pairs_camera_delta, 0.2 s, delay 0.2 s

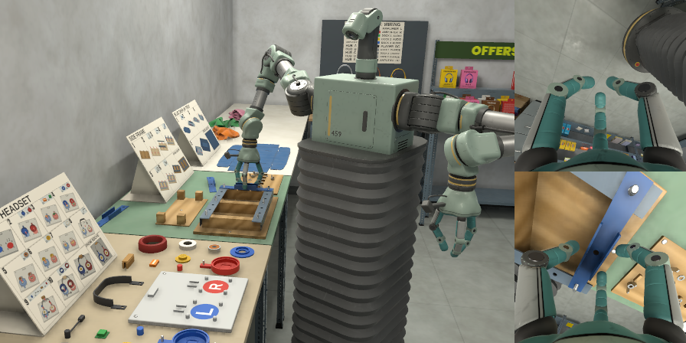R -41 50 2051, -6 99 16, 17 -15 97, 58, tips 0 -43 147, 28 18 146, -29 20 146. L 461 179 1204, -1 96 29, -78 -19 60, 21, tips 0 19 146, 16 -9 147, -16 -9 147. Base. Camera 702, 1 -96 -29

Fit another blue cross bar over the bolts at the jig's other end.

R: position x=+1 y=-18 z=-5 rotation rx=+0.7 ry=+0.1 rz=-0.1 grip=+4 thumb thumb_x=+0 thumb_y=+4 thumb_z=+0 index index_x=+4 index_y=+1 index_z=+1 middle middle_x=-4 middle_y=+0 middle_z=+1 | L: grip=+1 thumb thumb_x=+0 thumb_y=+0 thumb_z=+1 index index_x=+0 index_y=+0 index_z=+0 middle middle_x=+0 middle_y=+0 middle_z=+0 | base forward=+0 left=+0 turn_left=+0.0
